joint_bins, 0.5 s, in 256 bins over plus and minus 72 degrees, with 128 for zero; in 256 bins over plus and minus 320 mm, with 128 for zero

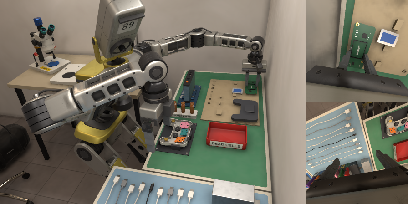R joints 158 60 -131 105 -56 103 -143, 354 -317 247, 0 0 -100, 0 100 0, 110. L joints 94 50 -97 57 -86 88 -77, 545 424 29, 0 0 -100, -99 -11 0, 38. Torso joints 279. Base. Camera 607 -848 738, -37 75 -54, 92 39 -9

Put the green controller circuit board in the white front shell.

128 128 128 128 128 128 128 255 131 128 129 129 128 131 128 79 128 128 128 128
